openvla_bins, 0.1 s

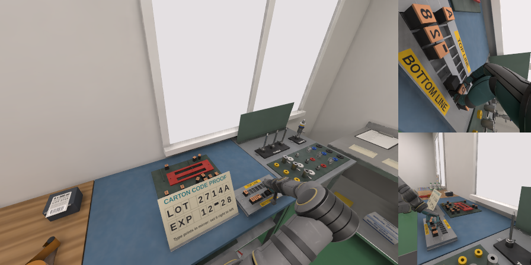R 397 321 818, 43 68 59, -42 -42 80, 9, tips 13 24 104, 13 54 105, 6 38 52. Base. Head -26 31. Camera 743, 0 -85 -52

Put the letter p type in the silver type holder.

128 128 128 128 128 128 30 128 126 128 128 130 128 128 128 128 128 128 128 128 128
